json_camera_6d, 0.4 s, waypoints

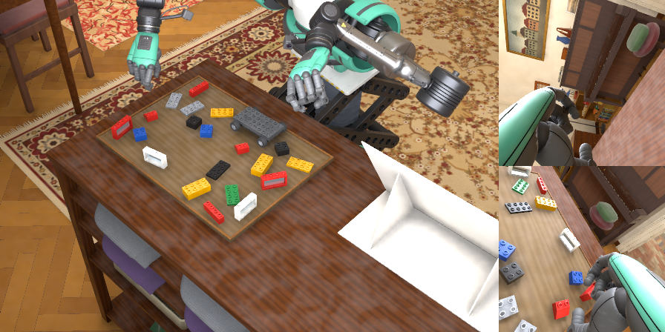R -257 -221 1688, 1 71 70, -18 69 -70, 21, tips 16 22 106, 17 72 107, 6 43 74, -10 40 66, -21 39 60. L 134 -116 1356, 24 97 7, 67 -22 71, 24, tips 16 -20 106, 17 -74 107, 6 -44 75, -10 -40 66, -21 -39 60. Base. Camera 1969, -1 -71 -70
{"right": {"position": [-0.257, -0.221, 1.688], "rotation": [0.983, 0.123, -0.136, -0.183, 0.692, -0.698], "gripper": 0.021, "thumb": [0.016, 0.022, 0.106], "index": [0.017, 0.072, 0.107], "middle": [0.006, 0.043, 0.074], "ring": [-0.010, 0.040, 0.066], "little": [-0.021, 0.039, 0.060]}, "left": {"position": [0.134, -0.116, 1.356], "rotation": [-0.702, 0.122, 0.701, 0.669, -0.223, 0.709], "gripper": 0.024, "thumb": [0.016, -0.020, 0.106], "index": [0.017, -0.074, 0.107], "middle": [0.006, -0.044, 0.075], "ring": [-0.010, -0.040, 0.066], "little": [-0.021, -0.039, 0.060]}, "base": [0.000, 0.000, 0.000]}

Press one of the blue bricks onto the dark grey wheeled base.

{"right": {"position": [-0.300, -0.110, 1.679], "rotation": [0.956, -0.204, 0.212, 0.294, 0.667, -0.685], "gripper": 0.021, "thumb": [0.017, 0.022, 0.106], "index": [0.017, 0.072, 0.107], "middle": [0.007, 0.044, 0.075], "ring": [-0.010, 0.040, 0.067], "little": [-0.021, 0.039, 0.060]}, "left": {"position": [0.134, -0.116, 1.356], "rotation": [-0.702, 0.122, 0.702, 0.669, -0.223, 0.709], "gripper": 0.024, "thumb": [0.016, -0.020, 0.106], "index": [0.017, -0.074, 0.107], "middle": [0.006, -0.044, 0.075], "ring": [-0.010, -0.040, 0.066], "little": [-0.021, -0.039, 0.060]}, "base": [0.000, 0.000, 0.000]}
